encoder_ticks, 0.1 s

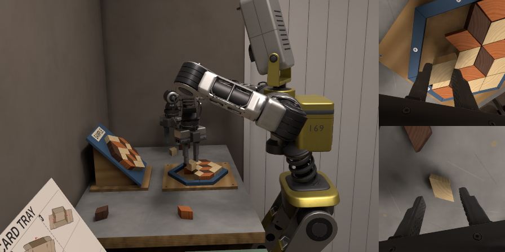R joints 86 67 -90 89 -91 87 -35, 458 -403 63, 0 0 -100, -83 56 0, 54. L joints 116 -3 -115 96 -64 64 33, 348 -71 85, -1 1 -100, -81 -59 0, 32. Torso joints 381. Base. Camera 240 1313 538, 8 -97 -23, -100 -8 -2
3032,2816,1030,3059,1009,3039,1654,54,3364,2010,738,3141,1323,2776,2425,32,381,0,0,2048

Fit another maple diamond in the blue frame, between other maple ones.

3019,2817,1026,3060,1004,3023,1655,54,3347,2001,726,3135,1312,2767,2423,29,381,0,0,2048
